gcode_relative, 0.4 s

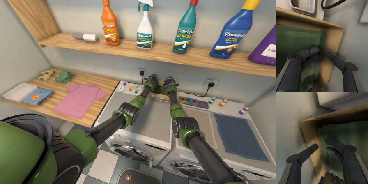R 886 -62 77, 50 0 -86, -86 8 -50, 19, tips 0 -18 146, 12 17 146, -12 17 147. L 889 79 76, 50 0 -87, 86 7 50, 18, tips 0 19 145, 12 -17 147, -12 -17 147. Base. Camera 114 22 756, 66 19 -73, 27 -96 0

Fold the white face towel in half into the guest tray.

T1 G91 G1 X-24.6 Y-4.5 Z35.5 A-0.1 B3.5 C0.0 S27.8
T1 M100 (thumb) 0.0 -2.9 0.0
T1 M100 (index) 0.0 3.9 0.0
T1 M100 (middle) 0.0 3.9 0.0
T2 G91 G1 X-25.5 Y-0.7 Z35.5 A0.2 B3.7 C-0.1 S28.4
T2 M100 (thumb) 0.0 4.1 0.0
T2 M100 (index) 0.0 -3.7 0.0
T2 M100 (middle) 0.0 -3.6 0.0
